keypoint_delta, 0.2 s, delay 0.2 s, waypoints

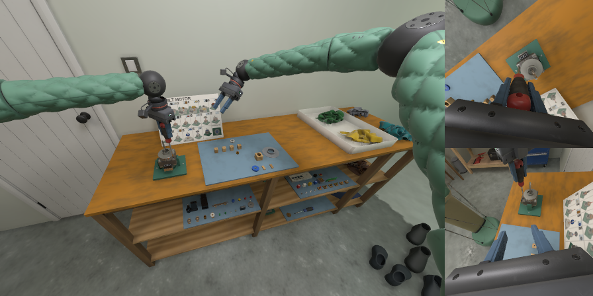R -16 299 672, -58 70 -42, -58 0 81, 50. L -247 363 550, 0 100 1, -85 0 53, 33. Camera 1460, 0 63 78, 100 0 0

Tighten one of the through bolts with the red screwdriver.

R501501501499500500499500500 L500498502512500493487500507
